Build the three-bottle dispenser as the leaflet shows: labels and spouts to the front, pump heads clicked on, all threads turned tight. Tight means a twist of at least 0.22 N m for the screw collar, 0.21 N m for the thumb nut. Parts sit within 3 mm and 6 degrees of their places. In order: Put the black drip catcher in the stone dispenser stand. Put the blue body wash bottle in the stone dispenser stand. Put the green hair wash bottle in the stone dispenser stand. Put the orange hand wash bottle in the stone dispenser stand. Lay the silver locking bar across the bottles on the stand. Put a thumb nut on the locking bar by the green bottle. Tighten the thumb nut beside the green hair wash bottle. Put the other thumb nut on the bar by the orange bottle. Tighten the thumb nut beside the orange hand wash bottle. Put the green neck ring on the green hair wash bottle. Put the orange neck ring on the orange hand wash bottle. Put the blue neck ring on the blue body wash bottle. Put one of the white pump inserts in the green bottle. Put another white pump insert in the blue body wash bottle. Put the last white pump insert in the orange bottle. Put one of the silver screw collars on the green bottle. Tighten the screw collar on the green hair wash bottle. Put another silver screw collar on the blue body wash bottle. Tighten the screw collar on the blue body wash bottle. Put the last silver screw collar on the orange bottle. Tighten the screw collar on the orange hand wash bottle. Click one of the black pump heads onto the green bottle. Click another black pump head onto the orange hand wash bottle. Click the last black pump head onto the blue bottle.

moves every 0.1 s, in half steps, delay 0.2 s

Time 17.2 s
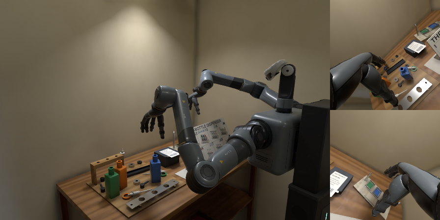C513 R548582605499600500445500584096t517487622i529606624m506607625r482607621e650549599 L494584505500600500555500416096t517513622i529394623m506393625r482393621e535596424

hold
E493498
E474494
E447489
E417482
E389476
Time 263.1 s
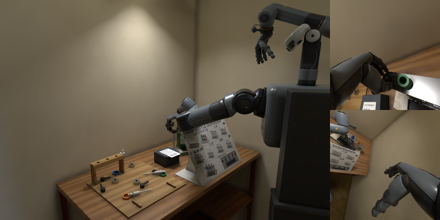C513 R640501563535592482490522597096t517487622i529606623m506607625r482607621e701478508 L521620625500600501593500463031t517477624i526430624m506430624r487459561e533577525

L506498498498412501500
L505498497498444501500r500500502
hold
hold
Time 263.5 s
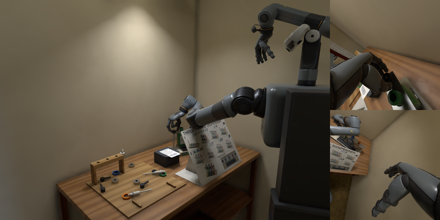C513 R640501563535592482490522597096t517487622i529606623m506607625r482607621e701478508 L521620626500600501594500535032t517477624i526429624m506429624r487460565e548579544

hold
hold
L501500502
L501500502500516500500
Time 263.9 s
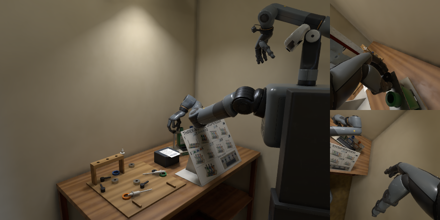C513 R640501563535592482490522597096t517487622i529606623m506607625r482607621e701478508 L521620625500600500590500543032t517477624i526429624m506429624r487460566e551579546

L498500501500552500500e454502451
L497500499500564500500
L501500497500538500500t500501500
hold
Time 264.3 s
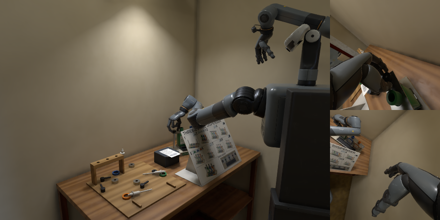C513 R641501563535592482490523597096t517487622i529606623m506607625r482607621e701478508 L521620626500600500596500527032t517477624i526429624m506429624r487460566e546579542

hold
L501500502500500500500
hold
hold
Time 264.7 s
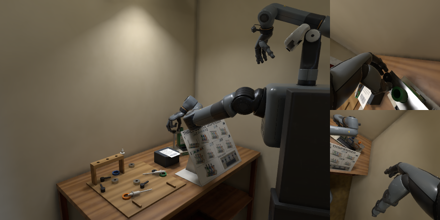C513 R640501563535592482490522597096t517487622i529606623m506607625r482607621e701478508 L521620625500600500599500510032t517478624i526429624m506429624r487460566e542579538

hold
hold
L499500498
hold
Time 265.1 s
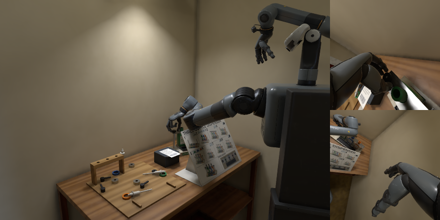C513 R640501563535592482490522597096t517487622i529606623m506607625r482607621e701478508 L521620625500600500599500510033t517478624i526429624m506429624r487460566e542579537

hold
hold
L500498500500538500500
L498500501500570500500
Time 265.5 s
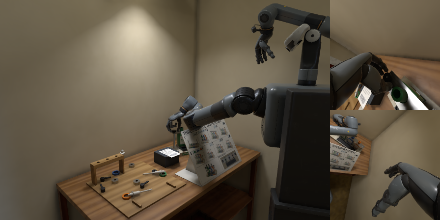C513 R640501563535592482490522597096t517487622i529606623m506607625r482607621e701478508 L521620625500600500599500510033t517478624i526429624m506429624r487460566e542579537

L499500498500552500500
L501498497502520499500
hold
hold
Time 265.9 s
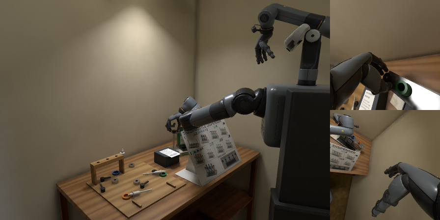C513 R640501563535592482490522597096t517487622i529606623m506607625r482607621e701478508 L521620625499600500597501477033t517478624i526429624m506429624r487460566e536578529

hold
hold
hold
L500500500
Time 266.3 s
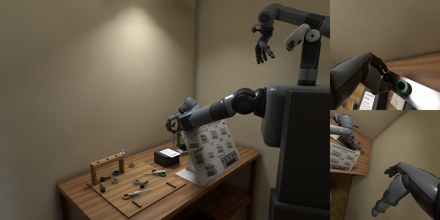C513 R641501563535592482490522597096t517487622i529606623m506607625r482607621e701478508 L521620625500600500597501476033t517478624i526429624m506429624r487460566e535578528

hold
hold
hold
hold
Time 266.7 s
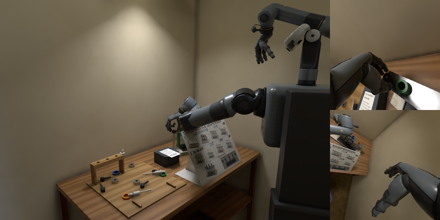C513 R640501563535592482490522597096t517487622i529606623m506607625r482607621e701478508 L521620625500600501597500476033t517478624i526429624m506429624r487460566e535578528

Lt500495500i500504500m500505500
hold
Lt500495500i500504500m500505500
Lt500496500i500504500m500505500
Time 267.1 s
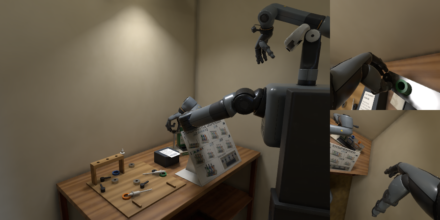C513 R640501563535592482490522597096t517487622i529606623m506607625r482607621e701478508 L521620625500600501597500476028t517476624i526431624m506432624r487460566e535578528

Lt500501500i500499500m500505500
Lt500499500i500499500m500501500
Lt501492498i500503499m500502498r500500499
Lt501486497i499507499m500504498r500500497
L500500500498518501500t501491498i500504500m500503499
L498500501498552501500t501491498i500504499m500504499r500500497
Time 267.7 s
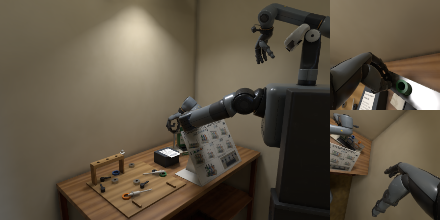C513 R640501563535592482490522597096t517487622i529606623m506607625r482607621e701478508 L521620625500600501597500476023t517474624i525432624m506436625r487460566e535578528

L498500501499574498500t501489497i500505498m500505498r500500497e459472441
L497502499499582498500t501487496i500506498m500505498r500500497
L498502501500582500500t502485496i499507499m500506498r500500497
L498500501500582500500t502483495i499508498r500500497
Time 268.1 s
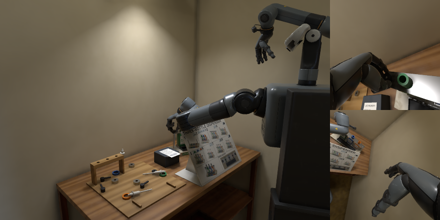C513 R641501563535592482490522597096t517487622i529606623m506607625r482607621e701478508 L521620625500600500584500446021t517472624i525433624m506436624r487460562e530574521

L500502500499580498500m500507497
L500502500499578498500r500499498
L500500500502560499500
L500500500502528499500
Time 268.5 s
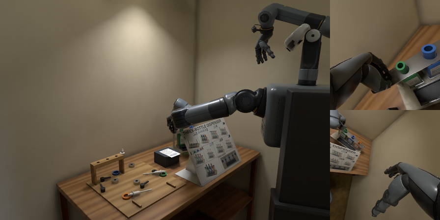C513 R640501563535592482490522597096t517487622i529606623m506607625r482607621e701478508 L521620625499600500537500407020t517472623i525433624m506437624r487460559e525568512

Lm500506498r500499499
hold
hold
Lt501491498i500504499m500503499
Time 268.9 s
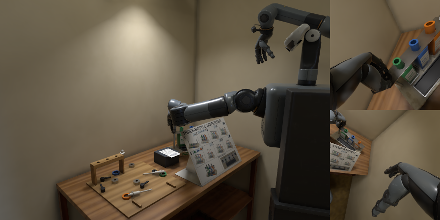C513 R640501563535592482490522597096t517487622i529606623m506607625r482607621e701478508 L521620625500600501510501401020t517472623i525433624m506437624r487459557e523565511

Lt501500500i500501500m500501500
Lt500501500i500499500m500499500e498492504
L500502500500492500500t500501500i500498500m500498500
L502502499500460500500t500501500i500497500m500498500
L502500499500428500500t500502500i500497500m500497500
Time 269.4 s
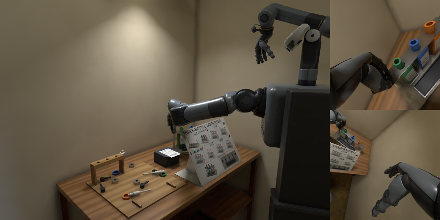C513 R640501563535592482490522597096t517487622i529606623m506607625r482607621e701478508 L521620625500600501510501401023t517474624i525433624m506436624r487458557e523565511

L501498502500414500500t500503500m500497500
L501498502501410502500i500501500
L501498502501406502500i500501500m500497500r500501503
L503498501501406502500i500499500r500501505
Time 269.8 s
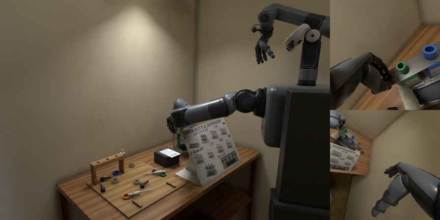C513 R640501563535592482490522597096t517487622i529606623m506607625r482607621e701478508 L521620625501600500553499415028t517476623i526429624m506433624r487458557e525569514

L503498501501408502500t500501500m500498500r500501505
L503498501499414503500r500501506e549518573
L503498501498446501500m500499500r500501505
L502498499498482501500r500500504
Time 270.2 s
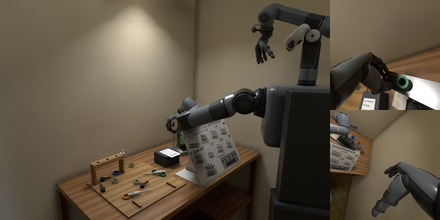C513 R640501563535592482490522597096t517487622i529606623m506607625r482607621e701478508 L521620625500600501595500469031t517477623i526429624m506430624r487459561e534577527

hold
hold
hold
hold
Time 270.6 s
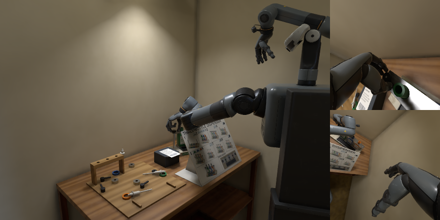C513 R641501563535592482490522597096t517487622i529606623m506607625r482607621e701478508 L521620625500600500600500493032t517478623i526429624m506429624r487460566e538578533

L501498502
L499498503
hold
hold
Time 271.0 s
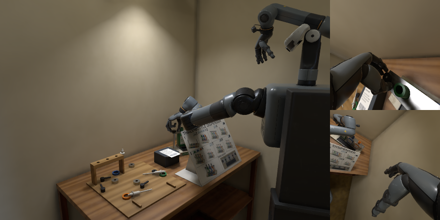C513 R640501563535592482490522597096t517487622i529606623m506607625r482607621e701478508 L521620625500600500600500493032t517478623i526429624m506429624r487460567e538578533

hold
hold
Lt500495500i500504500m500505500
hold
Li500504500m500505500
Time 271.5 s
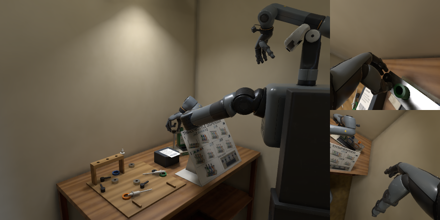C513 R640501563535592482490522597096t517487622i529606623m506607625r482607621e701478508 L521620625500600500600500493032t517478623i526429624m506429624r487460567e538577533

Lt500496500i500504500m500505500
Lt500501500i500499500m500502500
Lt500494499i500502500m500502499r500500499
Lt501487497i500506499m500505498r500500497
hold
L500500500500520500500t501487497i499507498m500507498r500500497
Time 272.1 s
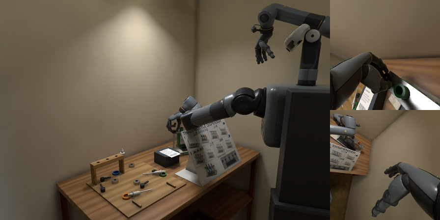C513 R640501563535592482490522597096t517487622i529606623m506607625r482607621e701478508 L521620626500600500600500493023t517473624i525433625m506434625r487460566e538577533

L500500500500558500500r500500497
L497500499500586500500t501487496i499507498r500500497
L497502499499592498500t502485496i499507498m500507497r500500497
L497502499499592498500t502483495i499508498m500508497r500500497
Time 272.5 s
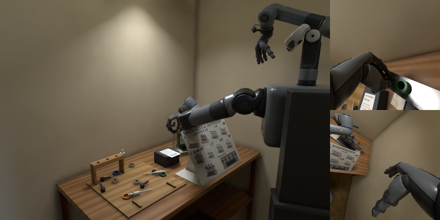C513 R641501563535592482490522597096t517487622i529606623m506607625r482607621e701478508 L521620626499600500593501464021t517472624i525434624m506435625r487460562e534576528

L498502501499592498500t502481495i499509498e467462445
L498502501500592500500r500499498
L500502500499590498500
L498502501501566497500r500499499
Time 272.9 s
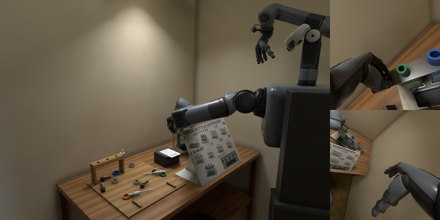C513 R641501563535592482490522597096t517487622i529606623m506607625r482607621e701478508 L521620625499600499548500412021t517472624i525434624m506436624r487460559e526569515

L498502501502532499500
Lt501482494r500499499
hold
hold
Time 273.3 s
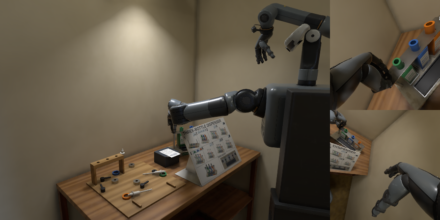C513 R640501563535592482490522597096t517487622i529606623m506607625r482607621e701478508 L521620625499600501510501400021t517472624i525434625m506436624r487458557e523564512

Lt500491498i500504499m500504499
Lt500500501i500500501m500501500
L500502500499498498500t500501500i500499500m500499500
L500502500499492498500t500501500i500498500m500498500
L500504500500456500500t500501499i500498499m500498499e508526502
L500502500500420500500t500502500i500497500m500497500
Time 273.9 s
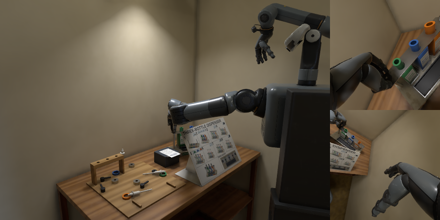C513 R640501563535592482490522597096t517487622i529606623m506607625r482607621e701478508 L521620625500600500511500401024t517474624i525433625m506435625r486458557e523564512

L503498501501402502500t500504500i500496500m500495500r500501504
L504498502501396502500t500503500i500497500r500501505
L504498502501394502500i500499500r500501505
L503498501501394502500r500501505
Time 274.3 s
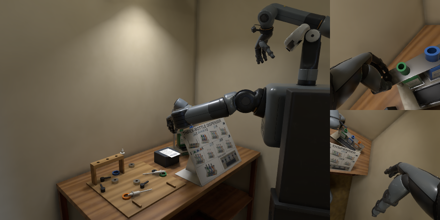C513 R640501563535592482490522597096t517487622i529606623m506607625r482607621e701478508 L521620625501600500557499418029t517476624i526430625m506431624r487458558e526570515

L503498501499394503500r500501505
L503498501498398501500
L504496500498402501500e572502589
L506498498498414501500
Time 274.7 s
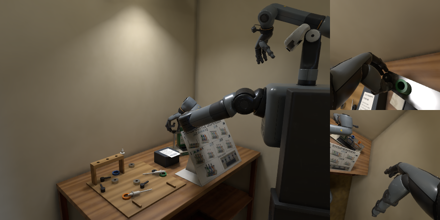C513 R640501563535592482490522597096t517487622i529606623m506607625r482607621e701478508 L521620626500600501599500484033t517478624i526429625m506429624r487460565e537578531

L503498498499446503500
hold
hold
hold
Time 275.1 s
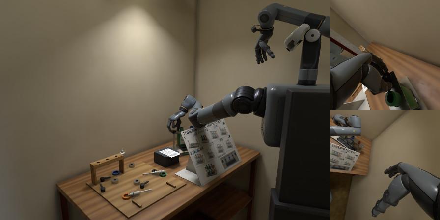C513 R641501563535592482490522597096t517487622i529606623m506607625r482607621e701478508 L521620626500600500590500543032t517478624i526429625m506429624r487460566e550578546

hold
hold
L501500502500538500500
L498500501499570498500
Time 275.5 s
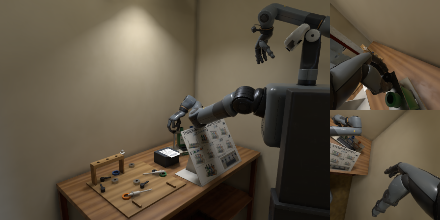C513 R640501563535592482490522597096t517487622i529606623m506607625r482607621e701478508 L521620625499600500590500544033t517478624i526429625m506429624r487460566e551578546

L500500496499552498500
L501498497500520500500
hold
hold
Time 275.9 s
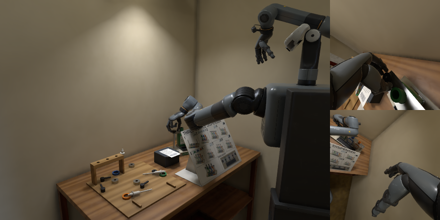C513 R640501563535592482490522597096t517487622i529606623m506607625r482607621e701478508 L521620625500600500599500512033t517478624i526429625m506429624r487460566e543579538

hold
hold
L498498497
L498500497
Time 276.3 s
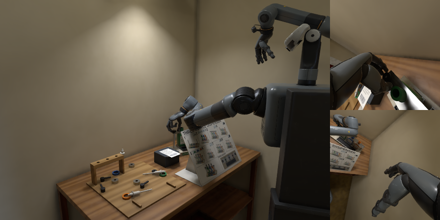C513 R641501563535592482490522597096t517487622i529606623m506607625r482607621e701478508 L521620626500600500600500510033t517478624i526429625m506429624r487460566e543579538

hold
hold
hold
hold
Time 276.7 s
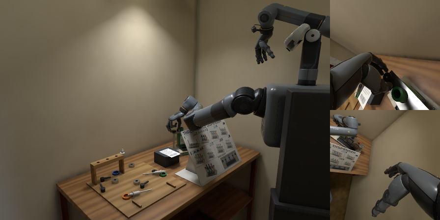C513 R640501563535592482490522597096t517487622i529606623m506607625r482607621e701478508 L521620625500600500600500510033t517478624i526429625m506429624r487460566e543579537

L499498498500538500500e468492466
L498500501500570500500
L499498498500552500500
hold
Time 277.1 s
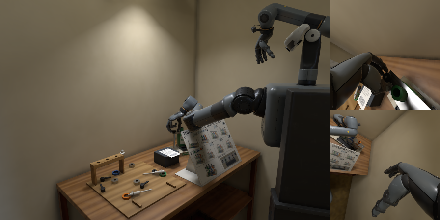C513 R641501563535592482490522597096t517487622i529606623m506607625r482607621e701478508 L521620626500600500600500499033t517478624i526429625m506429624r487460566e540579535

hold
hold
hold
hold
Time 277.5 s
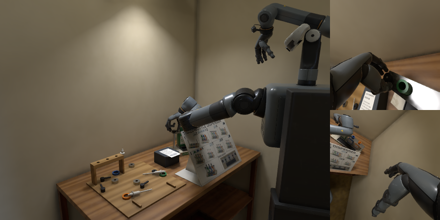C513 R640501563535592482490522597096t517487622i529606623m506607625r482607621e701478508 L521620625499600500597500476033t517478624i526429625m506429624r487460566e536578529

Lt500495500i499506500m500505500
hold
Lt500495500i499506500m500505500
L501500502500502500500t499500500i500501500m500505500
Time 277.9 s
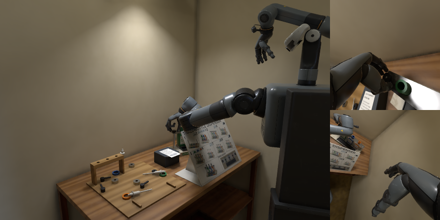C513 R640501563535592482490522597096t517487622i529606623m506607625r482607621e701478508 L521620625500600500597500476031t517477624i526430625m506430624r487460566e536578529

Lt500501500m500505500
L502500499t501493499i500506499m500502499
Lt502479494i499512496m500507496r500500498
Lt503468488i499518494m500513493r500500497
